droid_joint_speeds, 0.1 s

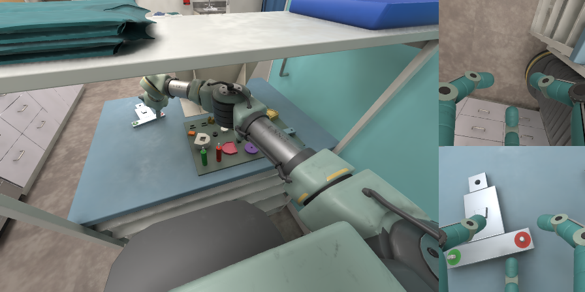R joints 90 -6 -95 41 -129 59 -20, 772 80 66, 66 20 -72, -29 -82 -49, 70, tips 0 -43 147, 37 21 147, -38 21 147. L joints 131 92 -102 111 -150 159 -92, 302 520 156, 0 0 -100, 72 -70 0, 50, tips 0 33 147, 29 -16 147, -29 -16 147. Torso joints 303. Base. Head -18 48. Camera 101 -20 466, 64 -20 -74, -30 -95 0

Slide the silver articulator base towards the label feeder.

[-0.08, -0.18, -0.04, -0.62, 0.27, -0.35, -1.53, 0.51, 0.000, 0.000, 0.000, 0.000, 0.000, 0.000, 0.000, 0.000, 0.000, 0.00, 0.00, 0.00, 0.00, 0.00, 0.00, 0.00, 0.65, 0.000, 0.000, 0.000, 0.000, 0.000, 0.000, 0.000, 0.000, 0.000, 0.000, 0.000, 0.000, 0.00, 0.00, 0.00]
